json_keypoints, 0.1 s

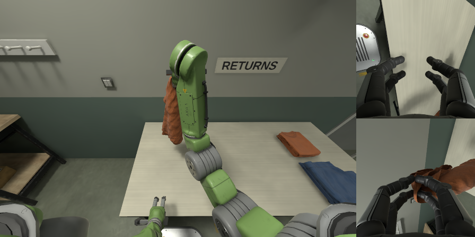R 635 3 662, 85 11 -52, -51 -6 -86, 0, tips 19 -8 144, 18 6 144, -18 8 144, -18 -8 145. L 253 92 127, 56 -1 -83, 83 0 56, 45, tips 19 30 147, 18 -31 147, -18 -30 147, -18 31 147. Base. Head 0 43. Camera 115 1 891, 73 0 -68, 0 -100 0
{"right": {"points": [533.3, -10.1, 724.4, 640.3, 4.0, 670.9, 630.0, 2.9, 653.8], "thumb": [19.0, -8.0, 143.8], "index": [18.4, 6.4, 144.1], "middle": [-18.4, 7.7, 144.4], "ring": [-18.4, -8.3, 144.7]}, "left": {"points": [185.3, 93.4, 226.1, 279.8, 91.5, 145.3, 225.9, 91.7, 108.6], "thumb": [18.7, 30.2, 146.9], "index": [18.4, -31.0, 146.7], "middle": [-18.4, -30.3, 146.6], "ring": [-18.4, 30.8, 146.9]}, "base": [0.0, 0.0, 0.000], "head": [-0.001, 0.752]}

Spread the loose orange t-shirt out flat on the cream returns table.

{"right": {"points": [529.6, -12.9, 715.0, 635.5, 9.4, 662.2, 625.5, 7.5, 645.1], "thumb": [18.6, 17.4, 127.3], "index": [18.4, -30.1, 116.9], "middle": [-18.4, -31.6, 115.8], "ring": [-18.4, 30.8, 115.7]}, "left": {"points": [185.5, 93.6, 226.0, 280.1, 91.8, 145.2, 226.0, 91.9, 108.4], "thumb": [18.7, 30.3, 146.8], "index": [18.4, -30.7, 146.7], "middle": [-18.4, -30.2, 146.6], "ring": [-18.4, 30.9, 146.9]}, "base": [0.0, 0.1, 0.000]}
